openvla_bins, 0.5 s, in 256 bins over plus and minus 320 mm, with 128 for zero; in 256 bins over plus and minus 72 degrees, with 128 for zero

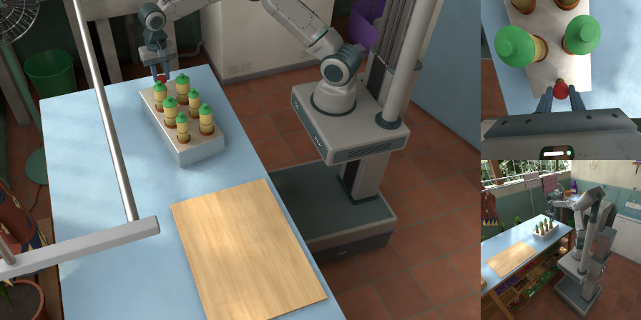R -267 -281 1563, 1 69 73, -90 31 -29, 31. Base. Camera 1896, 0 -67 -74

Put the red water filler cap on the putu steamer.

128 129 129 128 128 128 48 128 128 128
